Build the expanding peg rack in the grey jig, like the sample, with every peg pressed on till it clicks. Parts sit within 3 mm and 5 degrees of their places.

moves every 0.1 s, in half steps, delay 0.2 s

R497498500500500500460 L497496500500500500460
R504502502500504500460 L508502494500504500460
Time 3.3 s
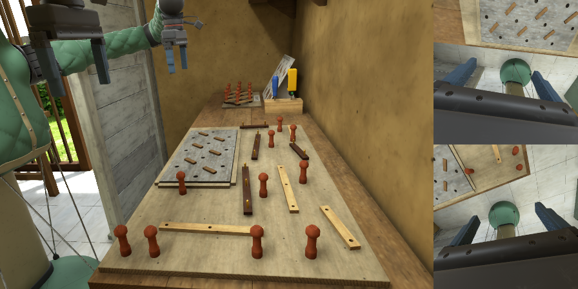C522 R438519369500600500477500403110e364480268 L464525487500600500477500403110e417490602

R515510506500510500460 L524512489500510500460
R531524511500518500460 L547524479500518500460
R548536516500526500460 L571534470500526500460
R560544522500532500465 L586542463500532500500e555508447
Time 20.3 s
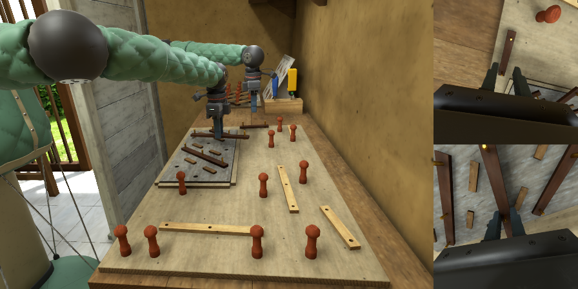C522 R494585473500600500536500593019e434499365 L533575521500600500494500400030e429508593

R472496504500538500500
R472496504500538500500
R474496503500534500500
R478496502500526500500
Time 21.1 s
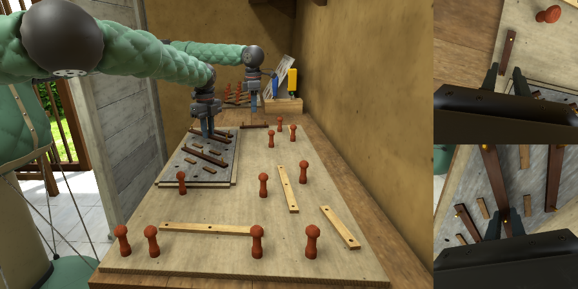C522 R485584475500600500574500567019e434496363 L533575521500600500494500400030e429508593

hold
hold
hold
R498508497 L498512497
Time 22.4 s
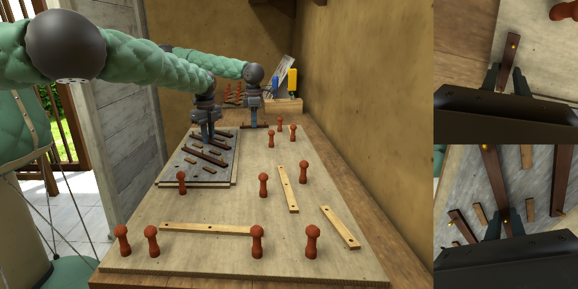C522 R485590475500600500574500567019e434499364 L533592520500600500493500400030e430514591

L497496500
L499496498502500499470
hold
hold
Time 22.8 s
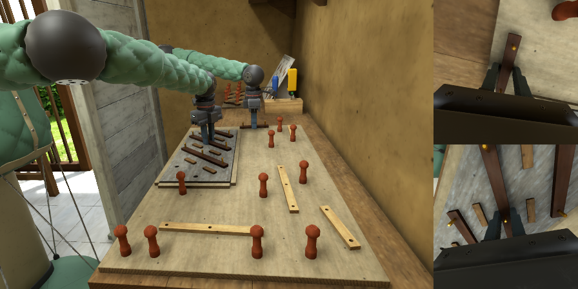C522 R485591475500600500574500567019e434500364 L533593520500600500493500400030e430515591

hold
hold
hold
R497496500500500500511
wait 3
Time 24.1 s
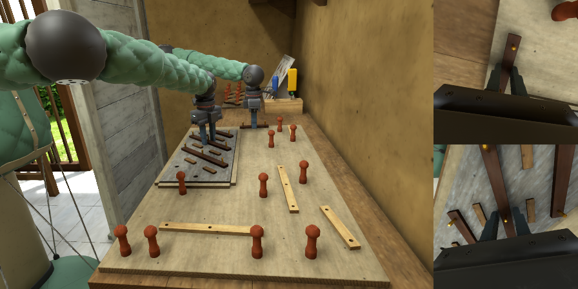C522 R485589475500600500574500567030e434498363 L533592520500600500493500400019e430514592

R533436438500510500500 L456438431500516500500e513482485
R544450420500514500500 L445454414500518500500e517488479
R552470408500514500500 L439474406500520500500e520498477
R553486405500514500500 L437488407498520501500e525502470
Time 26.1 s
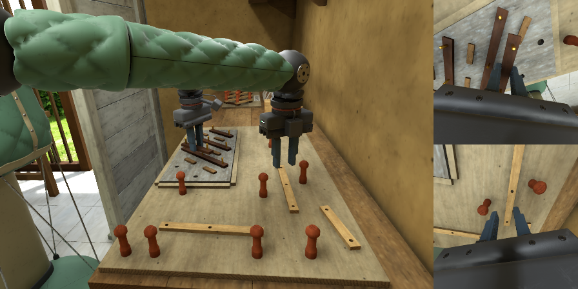C522 R538575386499600500597501524030e425498331 L475580430500600500431500428019e454509552

R553496405499516498500 L484520477500506500500
R547496415499514498500
R537496430499510498500
R523496449499508498500
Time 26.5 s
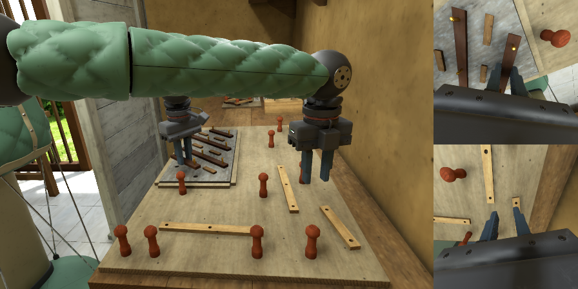C522 R550575367499600500599501514030e427503336 L470584421500600500426500433019e457511546

R511496469
R502496486500502500500
hold
hold
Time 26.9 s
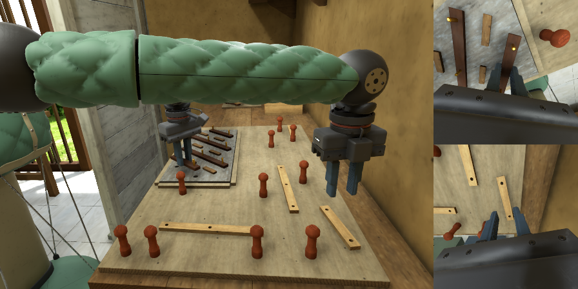C522 R555575357500600500600500509030e429505340 L470584421500600500426500433019e457511546

hold
hold
L496498498
hold
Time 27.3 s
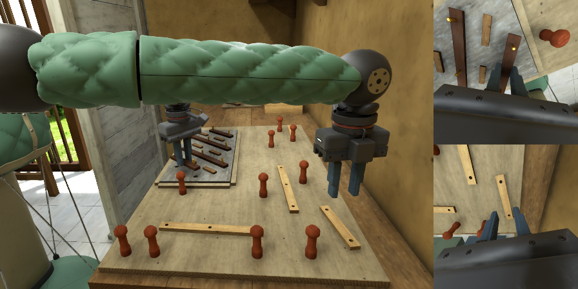C522 R555575357499600500600501509030e429505340 L470584421500600500426500433019e457511546

L497498500
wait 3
L497508500
L497518500
L497520500
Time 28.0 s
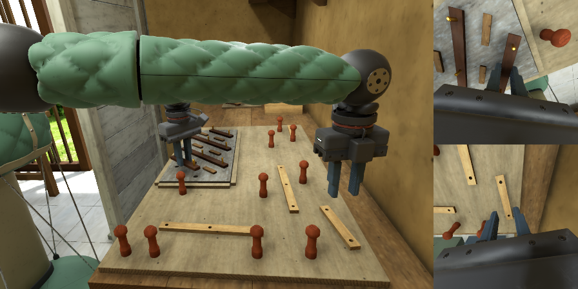C522 R555575357499600500600501509030e429505340 L470585422500600500426500433019e457512546

R494498499 L499516498
L499510498
L498508497
L496504498
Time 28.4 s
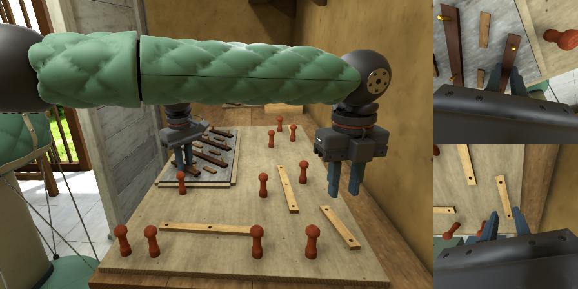C522 R555575357499600500600501509030e429505340 L470589422500600500426500433019e457514546

L496502498
hold
L497498500
hold
hold
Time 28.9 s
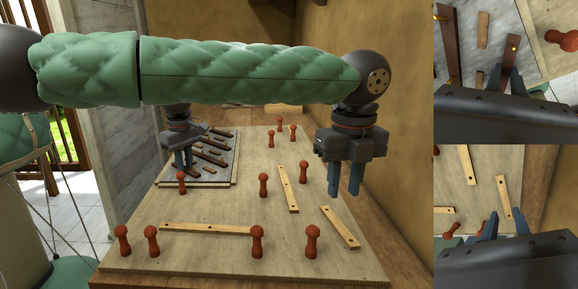C522 R555575357499600500600501509030e429505340 L470591422500600500426500433019e457515546

L499498498500500500511
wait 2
L496496498
L496492498
L500476497
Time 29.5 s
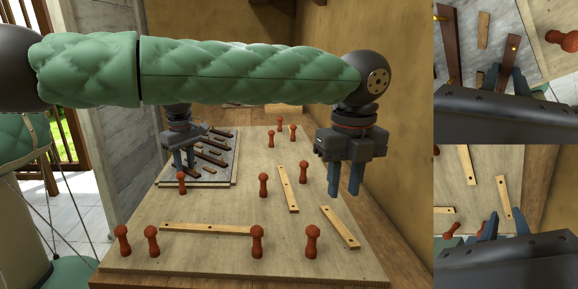C522 R555575357499600500600501509030e429505340 L470591422500600500426500433030e457515546

L509458495500504500500
L533440487500512500500e508474481
L558434477500520500500e512470463
L582444469500528500500e514480453
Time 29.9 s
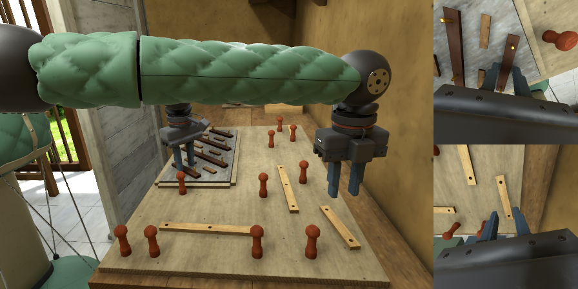C522 R555575357499600500600501509030e429505340 L471585421500600500424500435030e457511545

L597464465500534500500e517496441
R494498499 L604482461502536499500e518508432
L607490462500536497500e519510424
L609496461499538498500e516514424
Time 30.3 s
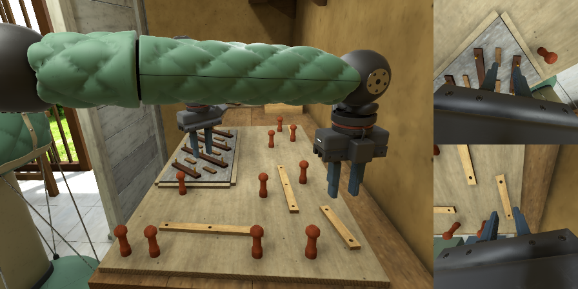C522 R555575357499600500600501509030e429505340 L489575415499600500412499452030e460507535

L607496462499538498500e516512416
L609498461500538497500e516520406
L609496461500538497500e514520400
L603498463499536498500e514518398
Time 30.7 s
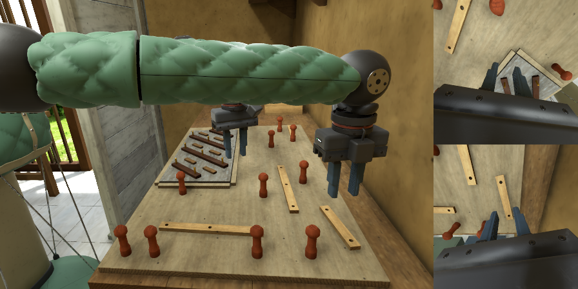C522 R555575357499600500600501509030e428505339 L513575407499600500403499478030e463508521

L591500467499532498500e508520400
L573496473500526497500
L548496483500518497500
L522496493
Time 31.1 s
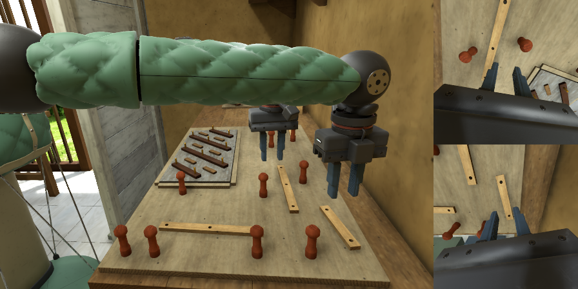C522 R555575357499600500600501509030e428505339 L534575399499600500400499502030e464509504

hold
L500496503
hold
hold
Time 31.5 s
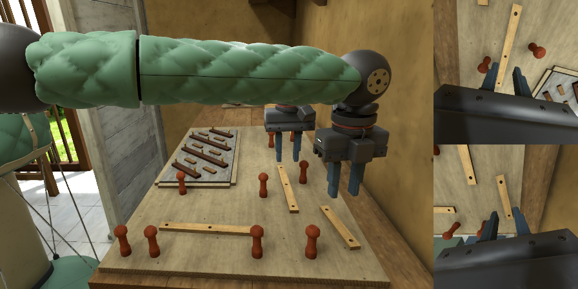C522 R555575357499600500600501509030e428504339 L538575398500600500400500508030e464510502

hold
R496514501 L497514500
R494532502 L497532500
R493552501 L497554500
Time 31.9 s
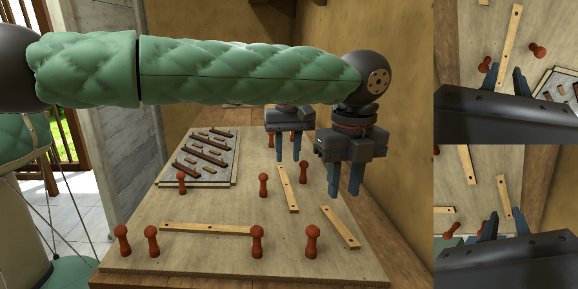C522 R555576357500600500600500509030e428505339 L538576398500600500400500508030e464510502

R494560499 L499564498e497542470
R496560501 L499560498
R494552502500500497500 L498550501
R493536501 L497536502
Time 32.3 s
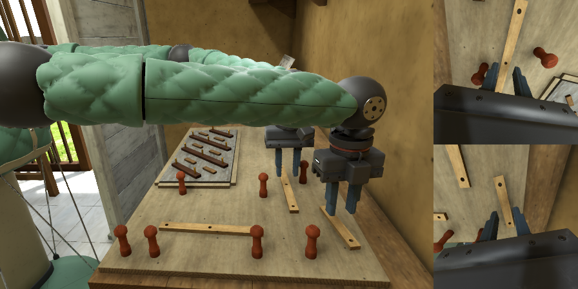C522 R555588357499600500600501509030e429512341 L539588397500600500400500508030e464516500

R493518498 L496520501
R494504502 L497508500
R496498501
hold
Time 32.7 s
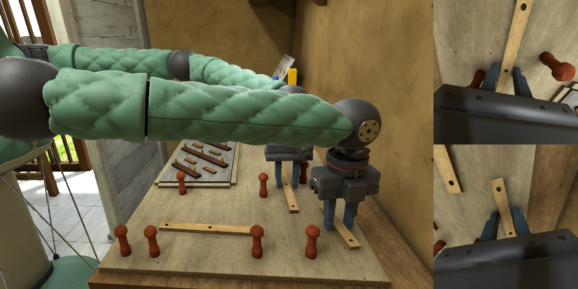C522 R555594357500600500600500508030e429515340 L538595398500600500400500508030e464520500

R496496501500500500470 L497496500502502499470
hold
L497496500500500500500
hold
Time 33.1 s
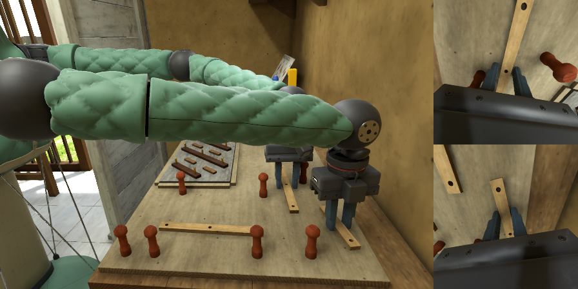C522 R555594357500600500600500509019e429515341 L539595397500600500400500509019e464519500

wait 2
R493476501 L497478500
R491452502500498500500 L497454502
R486422508500492500500 L490426510500502500500e500472497
R476408519500484500500 L482412522500506500500
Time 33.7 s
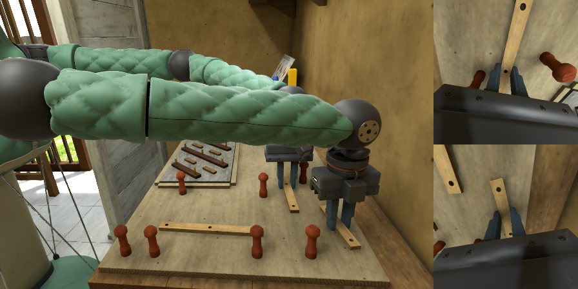C522 R555592357500600500600500509019e429512339 L539592397500600500400500508019e464518500

R467418529500474500500 L468416543500514500500
R458438538500464500500 L452434565500522500500
R455468543500462500500 L444464584500528500500
R456484542500462500500 L439484591500530503500e488498591
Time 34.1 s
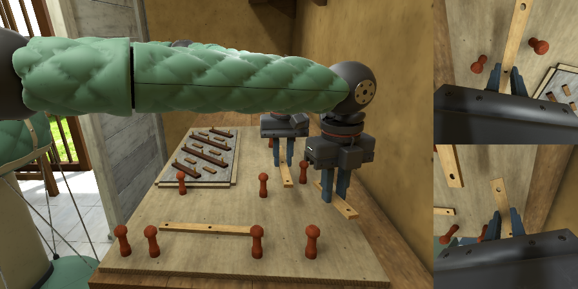C522 R550576362500600500597500523019e425502331 L534576404501600500401501515019e463509514

R455494543501460502500e498502497 L436496593500530503500
R454496541501460502500 L434496595501530502500
R454494539500462500500 L433498593501530502500
R452498540500462500500 L433500593501530502500
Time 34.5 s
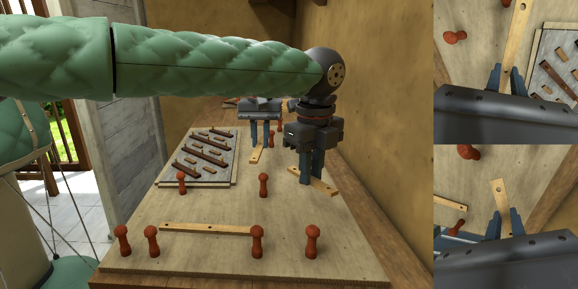C522 R541573370500600500587500550019e422498324 L521573422501600500407501536019e459507537

R452498540500460500500 L433500593501530502500
R454498539501460502500 L433500593501532502500e465510586
R454498539501462502500 L433500590501530502500e460504585
R454498539500462500500 L435498592500530500500e455502586
